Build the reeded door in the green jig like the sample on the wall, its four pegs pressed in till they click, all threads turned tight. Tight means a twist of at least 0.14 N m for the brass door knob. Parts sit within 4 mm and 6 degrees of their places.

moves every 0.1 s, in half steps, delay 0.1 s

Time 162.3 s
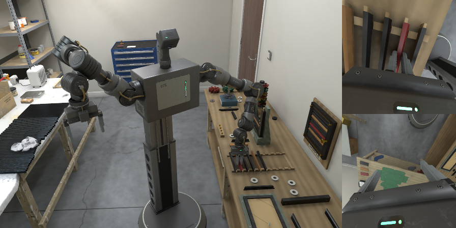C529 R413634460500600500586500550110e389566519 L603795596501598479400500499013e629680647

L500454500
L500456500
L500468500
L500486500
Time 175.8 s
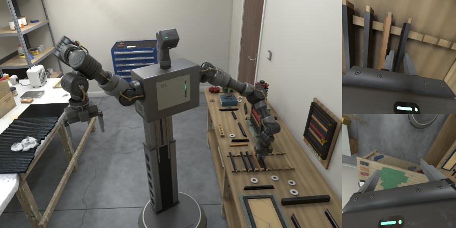C529 R413634460500600500586500550110e389566519 L643796609499598521600500502026e630683633

hold
hold
hold
hold
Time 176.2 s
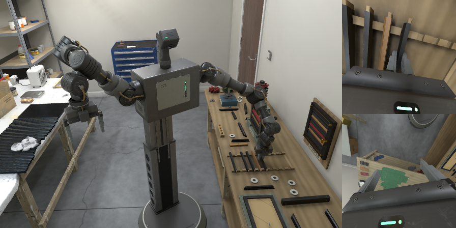C529 R413634460500600500586500550110e389566519 L643796609499598521600500502013e630683633

L500496500
L500478500
L500460500
L499454502
L500458500
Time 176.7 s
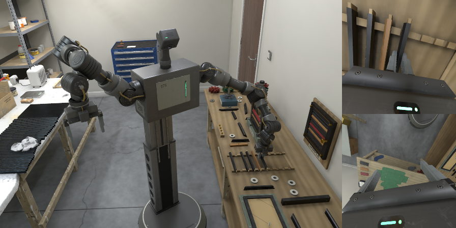C529 R413634460500600500586500550110e389566519 L643792609499598521600500502013e631680635

L500476500
hold
L500500500
hold
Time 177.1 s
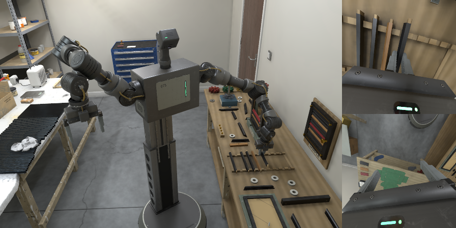C529 R413634460500600500586500550110e389566519 L643786609499598521600500502013e632676637

L499496502
L493480517
L490458533
L486438553
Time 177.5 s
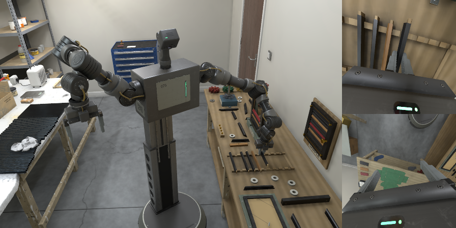C529 R413634460500600500586500550110e389566519 L642783612499598521600500502013e633672642

L482426565
L483420572
L483418572
L484418573
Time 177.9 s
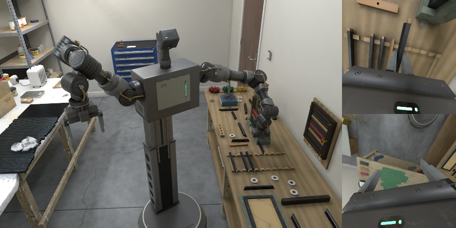C529 R413634460500600500586500550110e389566519 L639769624500598521600500502013e634661654

L486422574
L490422576
L491422579
L492424579
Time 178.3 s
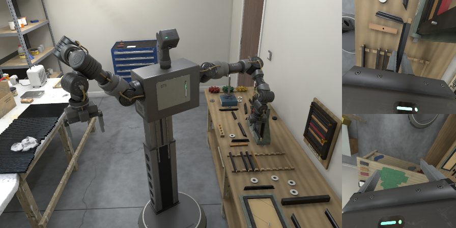C529 R413634460500600500586500550110e389566519 L636749642500598521600500502013e629638674

L495426579e455422565
L500428581
L504430583
L507432587
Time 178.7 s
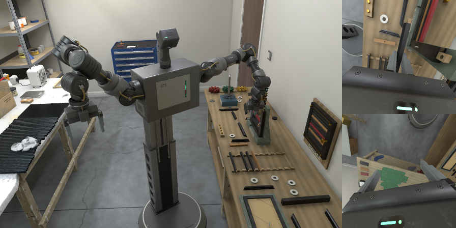C529 R413634460500600500586500550110e389566519 L636733660499598521600500502013e618621688

L511434587
L519438589
L528446589
L540458591
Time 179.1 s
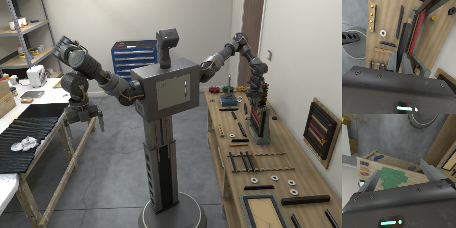C529 R413634460500600500586500550110e389566519 L639719679499598521600500502013e605608695

L552472586
L560494570
L561516548e523528490
L544534523
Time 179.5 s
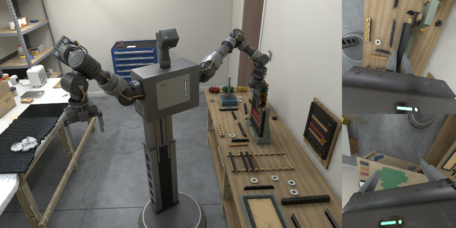C529 R412634460500600500586500550110e389566519 L649714695499598520600501502013e605607695

L527538505
L512524499
hold
hold
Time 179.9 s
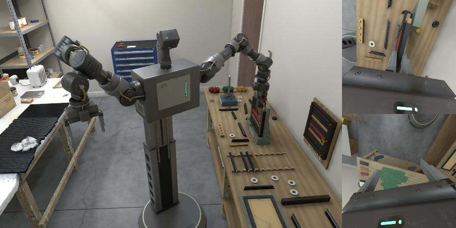C529 R413634460500600500586500550110e389566519 L656721698499598521600501502013e610613693

hold
hold
hold
L501514498498500499500
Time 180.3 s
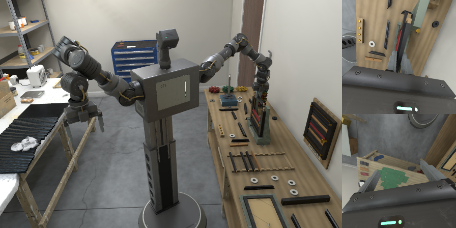C529 R413634460500600500586500550110e389566519 L655720698499598521600500502013e610613693

L499524497494500499500
L498526499491500500500
L498526499491500500500
L501522498
